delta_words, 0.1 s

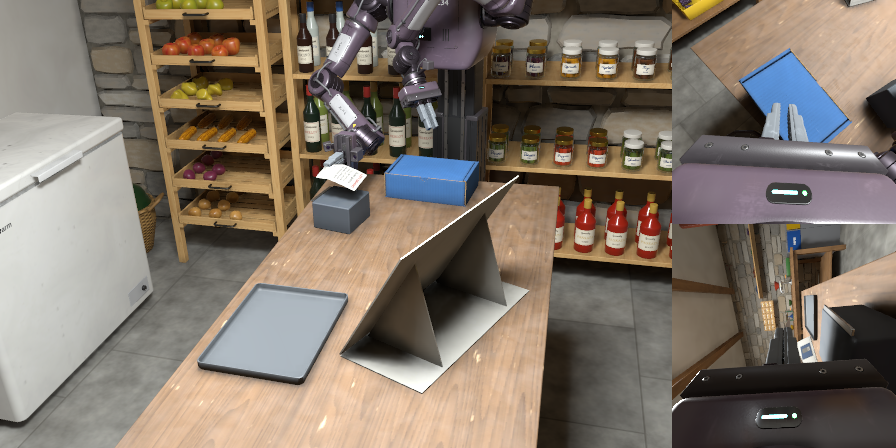R -59 707 1770, -48 0 -88, 0 100 0, 0. L 232 673 1953, 28 76 -58, -90 0 -43, 10. Base. Camera 1694, -3 45 89, 100 6 0

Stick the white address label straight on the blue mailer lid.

R right 14 up 6 ccw 5 open 1 L right 1 B500500500
